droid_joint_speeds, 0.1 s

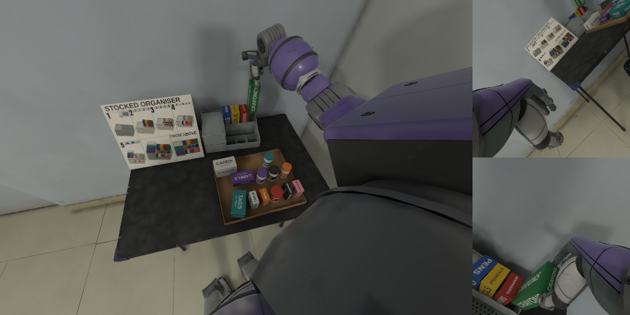R joints 57 46 -22 64 34 -70 22, 576 -492 1031, -1 -2 -100, 90 -45 0, 34, tips 15 14 124, 15 80 125, 6 45 63, -10 43 56. L joints -32 20 52 104 90 -68 -86, 176 455 881, 27 3 -96, -81 54 -21, 40, tips 15 -19 124, 24 -74 125, 6 -75 125, -10 -40 66. Torso joints 532. Base. Head -35 55. Camera 72 -42 1416, 47 -33 -82, -57 -82 0

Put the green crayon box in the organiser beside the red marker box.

[-0.04, -0.01, -0.02, 0.03, -0.07, 0.03, 0.04, 0.81, 0.000, 0.000, 0.000, 0.000, 0.000, 0.000, 0.000, 0.000, 0.000, 0.000, 0.000, 0.000, -0.01, -0.01, 0.01, 0.01, 0.00, 0.00, 0.00, 0.58, 0.000, 0.000, 0.000, 0.000, 0.000, 0.000, 0.000, 0.000, 0.000, 0.000, 0.000, 0.000, 0.000, 0.000, 0.000, 0.00, 0.00, 0.00]
